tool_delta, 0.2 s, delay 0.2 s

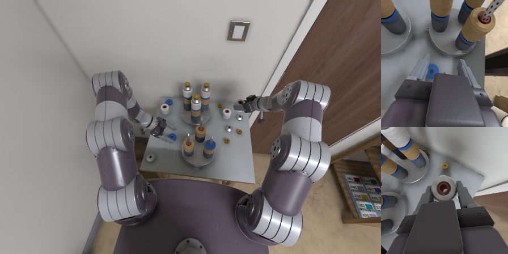R 283 674 583, -39 71 58, 82 -1 57, 59. L -98 741 426, 70 70 -8, -12 0 -99, 71. Base. Camera 837, 0 84 54, 100 0 0

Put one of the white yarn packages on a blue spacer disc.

R518417443520500481494 L469472491501499501500 B500500500
